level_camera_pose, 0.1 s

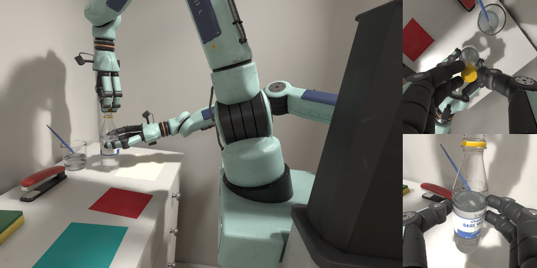R -302 278 725, -94 24 -25, -26 0 97, 52, tips 0 -39 176, 15 36 177, -15 35 178. L -314 147 721, 0 100 0, -68 0 73, 21, tips 0 24 177, 15 -17 177, -15 -22 178. Camera 1237, 3 29 96, 100 -9 0
R424570431406524475474500597052t500500500i500500500m500500500 L421537430500600500432500573021t500500500i500500500m500500500

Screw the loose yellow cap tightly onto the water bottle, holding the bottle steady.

R424570431406524475474500597037t500522494i500484496m500484496 L421539430500600500432500573006t500494498i500504498m500506498
